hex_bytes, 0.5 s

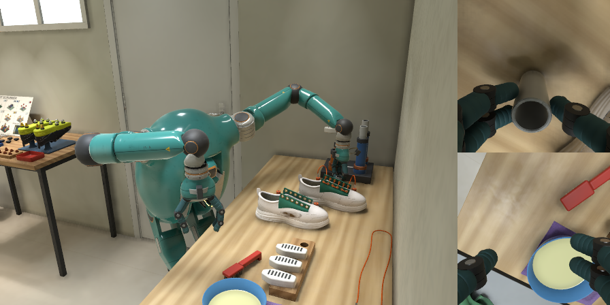R -91 505 868, 1 100 1, 98 -1 19, 64, tips 0 -41 146, 12 40 147, -12 40 147. L 468 645 1480, 0 100 1, 11 1 -99, 27, tips 0 22 145, 12 -21 146, -12 -22 146. Base. Camera 710, -1 32 95, 100 3 0

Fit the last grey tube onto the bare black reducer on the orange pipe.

8008008008008008007CB80080080080080080080080080082677067680280081CED580078D7D98008477EA80084D7EA800800800
